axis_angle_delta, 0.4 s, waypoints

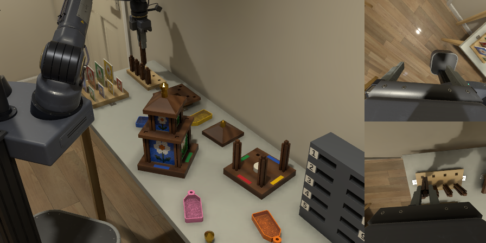R 656 -171 132, 0 0 -100, -61 -79 0, 17. L 401 384 334, 0 0 -100, 0 -100 0, 110. Base. Camera -901 -953 885, 77 30 -56, 34 -94 -4

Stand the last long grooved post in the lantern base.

right position: -8.6 -11.1 2.4; rotation: 0.10 -0.15 0.98 1.3; gripper: 0.8
left position: 0.0 -0.1 0.0
base: 0.0 0.0 0.0
